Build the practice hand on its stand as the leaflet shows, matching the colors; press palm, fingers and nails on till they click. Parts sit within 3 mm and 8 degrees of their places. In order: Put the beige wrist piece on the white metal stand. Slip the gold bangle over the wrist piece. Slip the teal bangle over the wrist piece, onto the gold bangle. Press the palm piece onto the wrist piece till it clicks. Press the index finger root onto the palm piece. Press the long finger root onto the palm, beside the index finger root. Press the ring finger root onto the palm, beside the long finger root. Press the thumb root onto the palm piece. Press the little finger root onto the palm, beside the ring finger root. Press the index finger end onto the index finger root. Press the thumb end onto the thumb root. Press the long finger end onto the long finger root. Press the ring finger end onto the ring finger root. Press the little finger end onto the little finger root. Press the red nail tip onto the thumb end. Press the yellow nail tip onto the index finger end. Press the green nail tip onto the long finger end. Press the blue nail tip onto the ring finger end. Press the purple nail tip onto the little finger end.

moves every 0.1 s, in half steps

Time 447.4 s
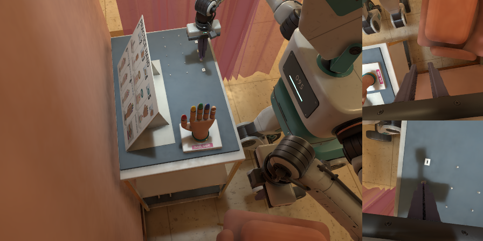C563 R525736449500600500402500482002e577673503 L554685287501600500513500401026e609646246

R499462473500504500500
R502454449500508500500
R504442425500524500500e447456467
R506432411500540500500e439444457
R509428408500550500500e442442452
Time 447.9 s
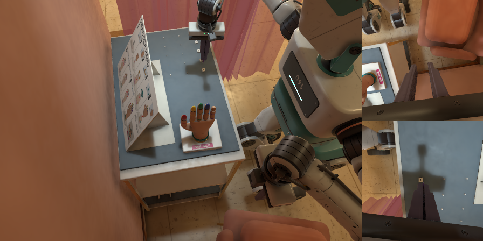C563 R527720431500600501400500505002e566664496 L554685287501600500513499401026e609645246

R511428408497556499500e446442444
R512426410498558501500e452438438
R512426410500560500500e459434434
R512426410500560500500e466434429
R514428409497560499500e475434426
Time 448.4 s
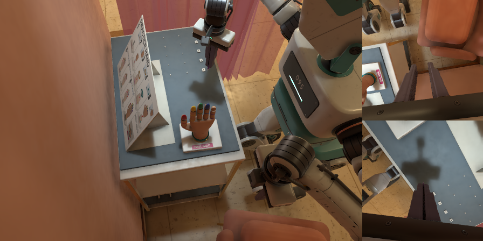C563 R530700405500600501418500558002e553646478 L554686287501600500513499401026e609645246

R513430407498560501500e484434421
R512432405498558501500e490436415
R511436401498558501500e495438411
R508442398498560501500e499444403
R502454394500558500500e503454396
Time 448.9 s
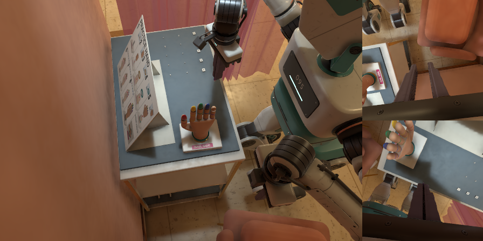C563 R533682378500600500463500593002e550628453 L554685287501600499513499401026e609645246

R497464391500552500500e506464392
R491478398498538501500e504478399
R487492411498522501500
R487502437498510501500
R492506463
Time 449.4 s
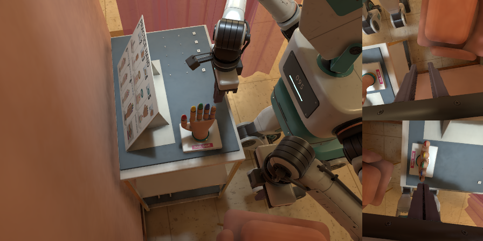C563 R531678354501600501488499599002e551623426 L554686287501600500513499401026e609645246

R495504485
hold
hold
hold
R499512498
R499524498501502502500
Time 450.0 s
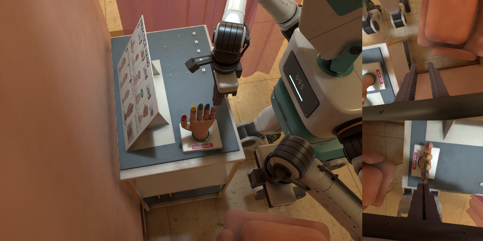C563 R530679353500600500487500599002e550624424 L554685287501600500513500401026e609645246

R500528500
R501524502
R499522503
R498520501
R498516501
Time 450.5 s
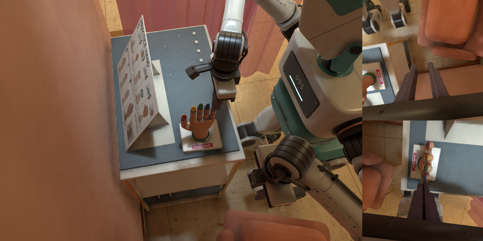C563 R530686353500600500488500599002e549626426 L554686287501600500513500401026e609645246

R500512500
hold
hold
R501510502
R501514502
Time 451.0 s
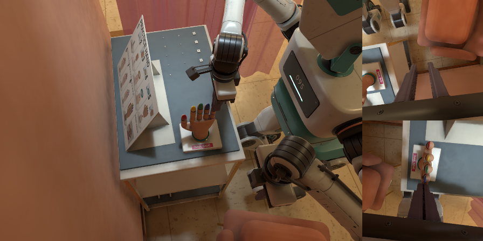C563 R530687353499600500488500599002e549626426 L554685287501600500513500401026e609645246

R500518500
R500522500
hold
hold
R501514502
R501506502
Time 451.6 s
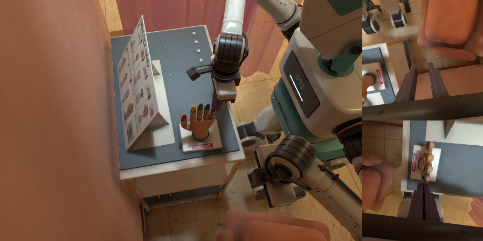C563 R530687353499600499488500599002e548626426 L554686287501600500513500401026e609645246

R501500502
R501496502
hold
R500496500
hold
hold
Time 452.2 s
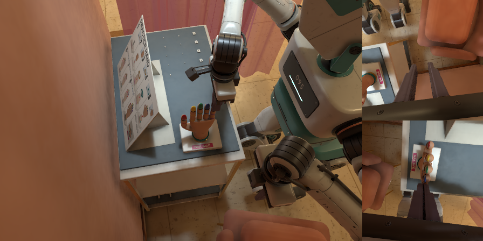C563 R530687353500600500488500599002e548626426 L554685287501600500513500401026e609645246

R500496500500500500513
hold
hold
hold
R500494500
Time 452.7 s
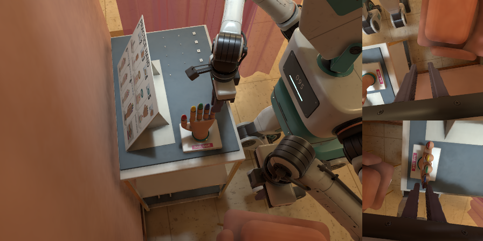C563 R530686353500600500488500599015e548626426 L554685287501600500513500401026e609645246

R500482500
R501458497
R502432493
R504418480500500500540
R505420465500500500540
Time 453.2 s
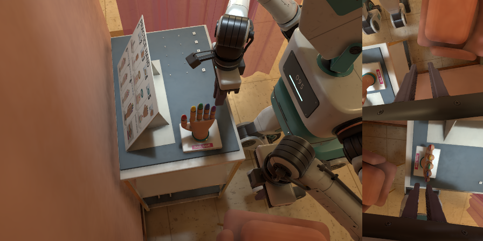C563 R531670350500600500488500599015e552623421 L554685287501600500513499401026e609645246

R505440458500500500540
R504468463500500500540
R503490478500500500540
R501498491500500500540
R499500498500500500540
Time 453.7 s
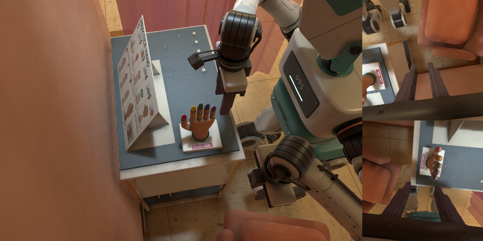C563 R532664343500600500488500599055e556622409 L554685287501600500513499401026e609645246

R500500500500500500540
R500502500500500500540
R500500500500500500532
R500500500
hold
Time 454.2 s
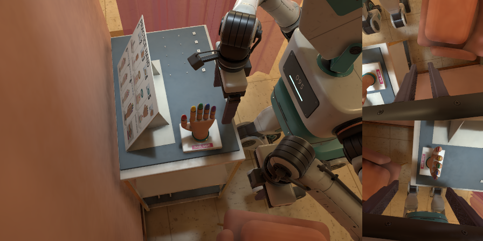C563 R532664343500600500488500599110e556622409 L554685287501600500513500401026e609645246

hold
hold
hold
hold
hold
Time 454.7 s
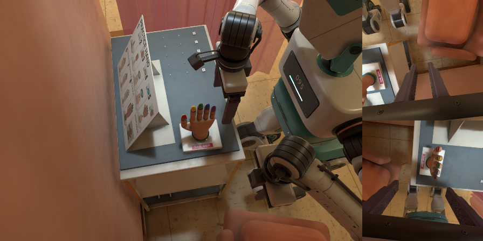C563 R532664343500600500488500599110e556622409 L554685287501600500513500401026e609645246

hold
hold
hold
hold
hold
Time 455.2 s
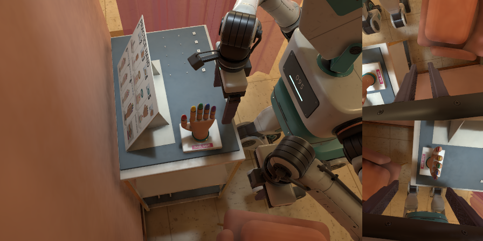C563 R532664343500600500488500599110e556622409 L554685287501600500513500401026e609645246

done
